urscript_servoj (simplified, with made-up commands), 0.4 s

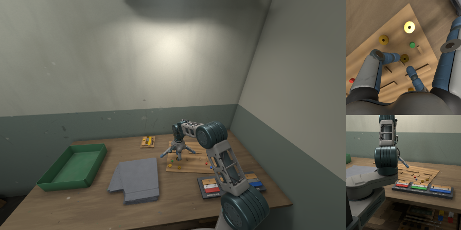R joints 44 -65 42 85 0 53 20, 602 44 56, 0 0 -100, 100 2 0, 30, tips 0 -25 158, 124 0 138, 0 24 157, -124 0 138. Torso joints 578. Base. Camera 29 152 773, 85 -10 -52, -12 -99 0
servoj([0.7740, -1.1316, 0.7340, 1.4788, -0.0054, 0.9312, 0.3438])
rq_move(207)
set_thumb([0.000, -0.025, 0.158])
set_index([0.124, 0.000, 0.138])
set_middle([0.000, 0.024, 0.157])
set_ring([-0.124, 0.000, 0.138])
set_torso([0.578])
set_base([0.000, 0.000, 0.0000])

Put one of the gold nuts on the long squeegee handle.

servoj([0.7621, -1.1223, 0.7851, 1.4786, 0.0008, 0.8738, 0.3781])
rq_move(206)
set_index([0.124, 0.000, 0.139])
set_middle([0.000, 0.025, 0.158])
set_base([0.000, 0.000, -0.0004])
